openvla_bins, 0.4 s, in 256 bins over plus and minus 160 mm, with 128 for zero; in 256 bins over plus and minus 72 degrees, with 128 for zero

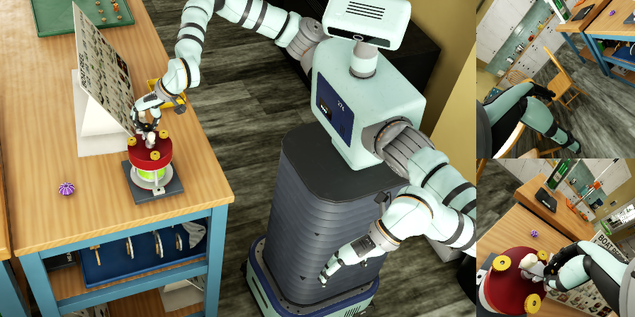R -242 -87 1433, -7 68 73, -100 -7 -3, 16, tips 14 27 104, 20 55 105, 5 56 105. L 215 231 1098, -8 68 73, 91 -25 33, 81, tips 13 10 103, 18 -89 104, 3 -90 105. Base. Camera 1188, 8 -68 -73

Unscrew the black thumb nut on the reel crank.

128 127 129 135 66 62 2 128 130 127 128 126 128 127 126 127 128 128 128 128 128 128 255 128 128 128 128 128 128 128 128 128 128 128 128
